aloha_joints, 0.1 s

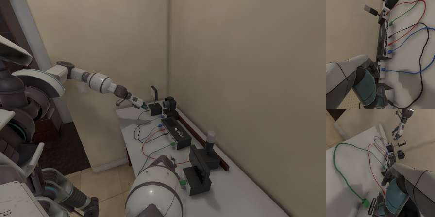R joints 110 59 -130 123 34 -20 6, 595 -167 125, 55 -7 -83, 12 99 -1, 19, tips 24 31 133, 26 86 135, 8 54 93. L joints 61 89 -74 122 32 -35 10, 573 497 149, 38 46 -81, -76 65 1, 19, tips 25 -30 133, 25 -85 135, 9 -54 93. Torso joints 557. Base. Camera 362 -608 805, 30 81 -51, 94 -35 -1
[1.057, 1.557, -1.288, 2.122, 0.563, -0.616, 0.183, 0.16, 0.025, -0.030, 0.133, 0.025, -0.085, 0.135, 0.009, -0.054, 0.093, 1.923, 1.021, -2.260, 2.143, 0.601, -0.355, 0.101, 0.16, 0.024, 0.031, 0.133, 0.026, 0.086, 0.135, 0.008, 0.054, 0.093, 0.557, 0.000, 0.000, 0.000]

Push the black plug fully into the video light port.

[1.054, 1.570, -1.289, 2.126, 0.536, -0.609, 0.217, 0.16, 0.025, -0.030, 0.133, 0.025, -0.086, 0.135, 0.008, -0.054, 0.093, 1.922, 1.023, -2.253, 2.146, 0.610, -0.360, 0.092, 0.16, 0.024, 0.030, 0.133, 0.026, 0.086, 0.135, 0.008, 0.054, 0.093, 0.557, 0.000, 0.000, 0.000]
